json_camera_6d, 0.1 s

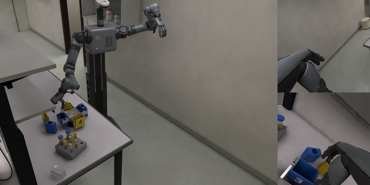R -634 127 1753, -7 85 52, -75 30 -59, 63, tips 16 7 124, 27 86 125, 6 86 125, -13 42 61. L 165 -506 1931, -6 85 53, -52 -48 71, 96, tips 17 13 122, 29 -106 123, 6 -107 125, -18 -107 121. Base. Camera 1238, 6 -85 -53
{"right": {"position": [-0.634, 0.127, 1.753], "rotation": [0.655, 0.434, -0.619, -0.753, 0.298, -0.587], "gripper": 0.063, "thumb": [0.016, 0.007, 0.124], "index": [0.027, 0.086, 0.125], "middle": [0.006, 0.086, 0.125], "ring": [-0.013, 0.042, 0.061]}, "left": {"position": [0.165, -0.506, 1.931], "rotation": [-0.851, 0.232, -0.472, -0.522, -0.478, 0.706], "gripper": 0.096, "thumb": [0.017, 0.013, 0.122], "index": [0.029, -0.106, 0.123], "middle": [0.006, -0.107, 0.125], "ring": [-0.018, -0.107, 0.121]}, "base": [0.000, 0.000, 0.000]}

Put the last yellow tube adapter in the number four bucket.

{"right": {"position": [-0.685, 0.112, 1.764], "rotation": [0.607, 0.456, -0.651, -0.792, 0.278, -0.544], "gripper": 0.064, "thumb": [0.016, 0.006, 0.124], "index": [0.027, 0.087, 0.125], "middle": [0.006, 0.087, 0.124], "ring": [-0.013, 0.041, 0.065]}, "left": {"position": [0.164, -0.507, 1.931], "rotation": [-0.851, 0.232, -0.472, -0.522, -0.478, 0.707], "gripper": 0.096, "thumb": [0.017, 0.013, 0.122], "index": [0.029, -0.106, 0.123], "middle": [0.006, -0.107, 0.125], "ring": [-0.018, -0.107, 0.121]}, "base": [0.000, 0.000, -0.001]}
